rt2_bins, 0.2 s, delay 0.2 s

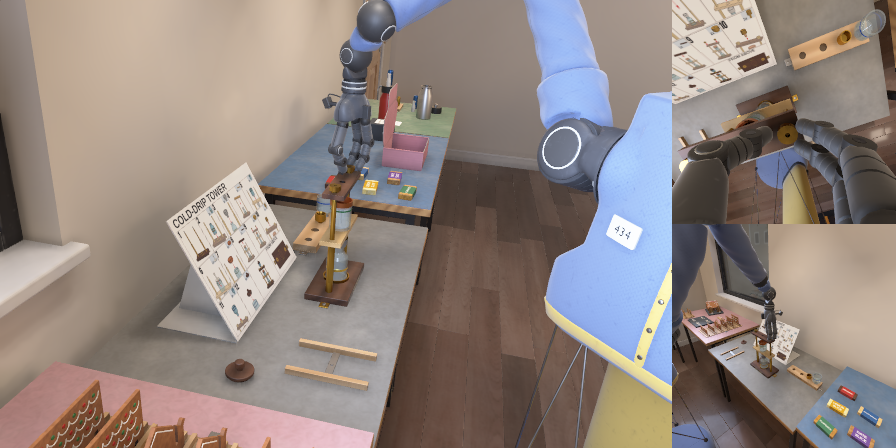R 346 -688 308, 0 0 -100, -91 -42 0, 28, tips 0 -26 177, 15 25 178, -15 25 178. Base. Camera 1035 493 744, -45 -80 -40, -88 47 6

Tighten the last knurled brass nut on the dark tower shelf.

0 127 128 129 129 127 200 218 128 133 128 128 124 128 128 123 128 128 128 128
